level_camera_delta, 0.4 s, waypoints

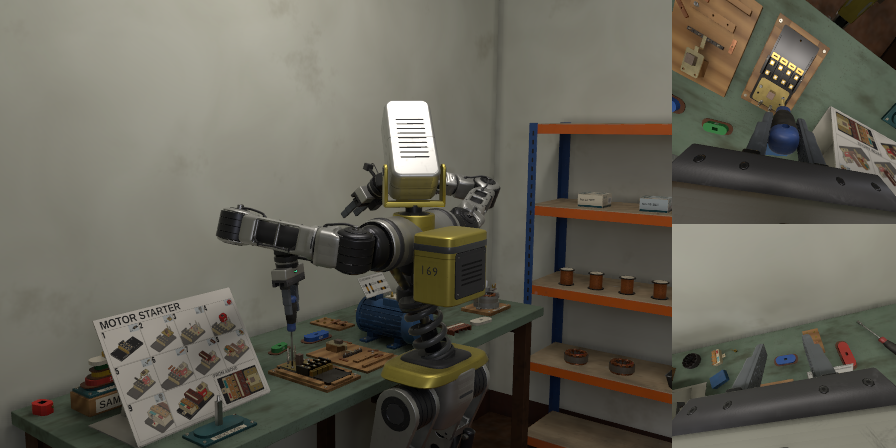R 47 293 2268, -59 62 51, 66 0 75, 50. L -126 523 1960, 9 100 -3, -40 1 -92, 32. Base. Camera 717, 0 14 99, 100 0 0

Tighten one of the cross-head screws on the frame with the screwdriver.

R500500500 L500500501500392500491 B500500500
